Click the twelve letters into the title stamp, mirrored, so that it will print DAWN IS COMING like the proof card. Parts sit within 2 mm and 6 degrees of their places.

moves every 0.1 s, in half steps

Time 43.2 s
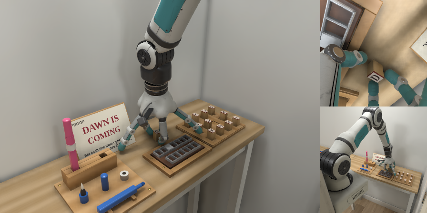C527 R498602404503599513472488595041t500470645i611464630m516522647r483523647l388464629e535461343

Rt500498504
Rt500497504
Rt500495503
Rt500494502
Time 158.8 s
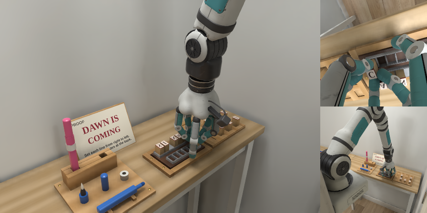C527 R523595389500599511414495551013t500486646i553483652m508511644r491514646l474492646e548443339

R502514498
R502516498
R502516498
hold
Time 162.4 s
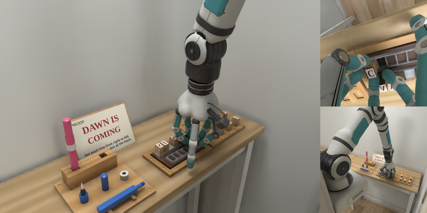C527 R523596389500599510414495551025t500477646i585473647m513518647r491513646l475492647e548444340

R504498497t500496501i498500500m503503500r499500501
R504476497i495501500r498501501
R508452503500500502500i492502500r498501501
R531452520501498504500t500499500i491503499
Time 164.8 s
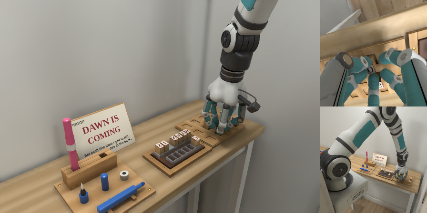C527 R543595407495599511413490549018t500482647i524492647m511515647r492512647l483495647e562446348

R504514497t500505500i489503499m496495499l506502499
Rt500502499i495501499m499498499r502496498l503501499
R503500495t500513492i486505491m490486490r511482487l516505490
Rt500522485i476508481m483477479r519472475l528509478
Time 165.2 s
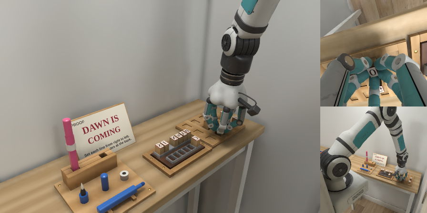C527 R543597406495599511413490549014t500483647i513496644m509510645r493513647l487496646e562448349

R502498498t500525483i476508480m481476477r520470472l530510476
R502494500t500522486i482505487m483481482r517473477l526509480
R502484500t500520488i485504490m484484485r515474480l524507483
R500472498t500520487m483483484r515473478l525507482
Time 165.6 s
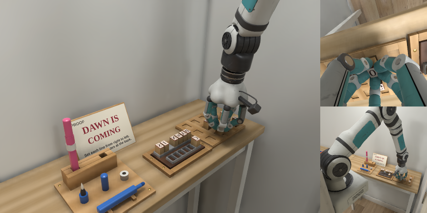C527 R543595406495599511413490549013t500484646i513497643m509509645r494513647l488496645e563447348

R497458496
R493450491500500498500i485503490m483484484
R470460472
R444478449
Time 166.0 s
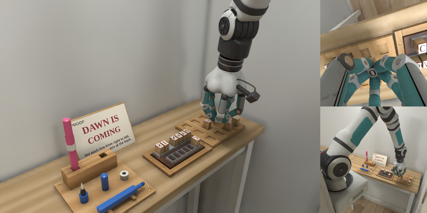C527 R538586402496599511413491549013t500484646i513497643m509509644r494512647l488496645e562440342

R428492437
R426496436500502498500t500521486m482484484r514472477
R435500443
R447502453
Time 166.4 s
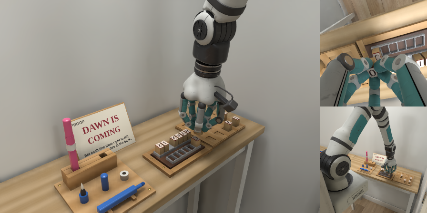C527 R523586389497599511414492550013t500484646i513497643m509509644r493512647l488496646e553437336

R465506467t500522486i484502490m481485484r515471476l526508480
R479510481
R493508491498500500500
hold
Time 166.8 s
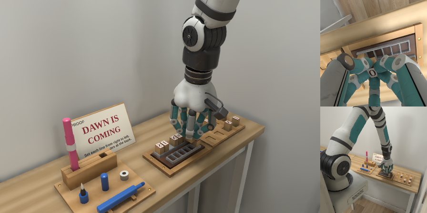C527 R519588386497599510414492550013t500484646i512497643m509509644r493512647l488496645e549438334

hold
Ri502499498m494495499r515470475l509503493
Ri507498500m493495499l493498500
R502498498i507498499m492496499l492497500
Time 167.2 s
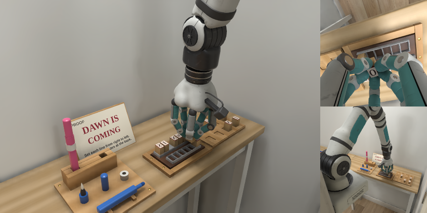C527 R519588386497599510414492550013t500483646i516495642m509509647r493512647l485495645e549438334

Rt500523485i516495506m490498498l483495506
Ri516495506m488499498r516471475l483495506
Ri516495505m487499498l483494505
Ri517494504m486498497l482494504
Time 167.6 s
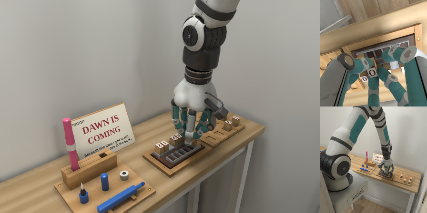C527 R519588385497599510414492550013t500484646i534490648m507510649r491512647l465489651e549438334

Ri517494503m486495494l482494502
Rt500522485i518494502r519472474l482494501
Ri518494501m491497495l482494500
Rt500522486i518494500m495499497r521473474l482494499
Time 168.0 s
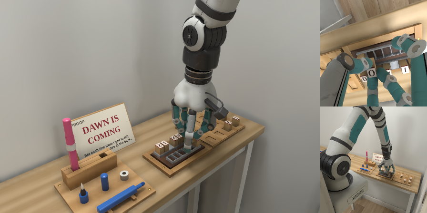C527 R519588385497599510414492550013t500484646i556482651m506511649r490511647l443482653e549438334

Ri518494498m498500498l482494498
R504500499500498502500
R507510503495488507500
R509520507489480510500
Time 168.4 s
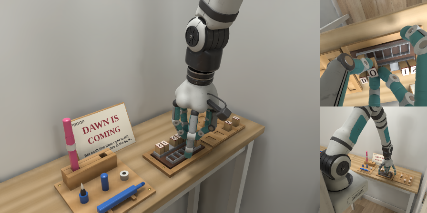C527 R519590386494600507411491545014t500484646i570478649m509511649r493513647l429477651e550439336

R505522507491484509500
R502518502
R502512498
R502510498
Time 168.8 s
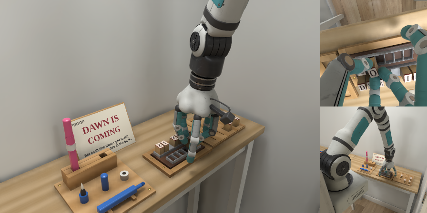C527 R519594386490599504409489541014t500484646i571477649m509511649r493513647l428477651e550442339

hold
hold
hold
R502494500
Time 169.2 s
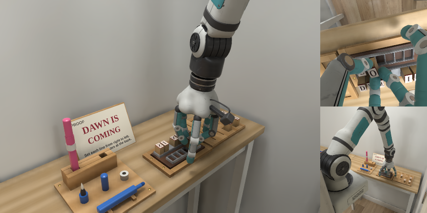C527 R519594386490599504409489541014t500484646i571477649m509511649r494513647l428477651e550443340

R502488500
R502490498
R504494497
hold
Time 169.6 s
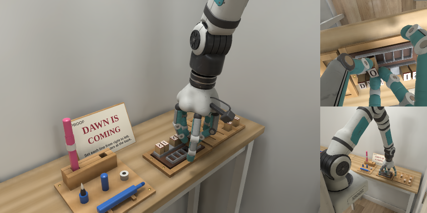C527 R520592386490599504409489541014t500484646i571477649m509511649r494513647l428477651e551442339

hold
R502498500502510500500
R502500502502520500500
R502500500502522498500
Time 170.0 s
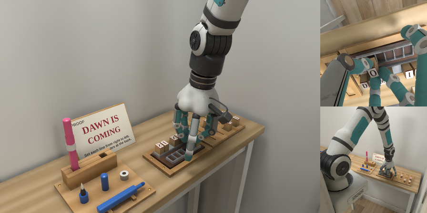C527 R520593387491599506413489549014t500484646i571477649m509511649r494513647l428477651e550442339

R504500499502520498500
R504502499502512500500
R502504500
R502506500
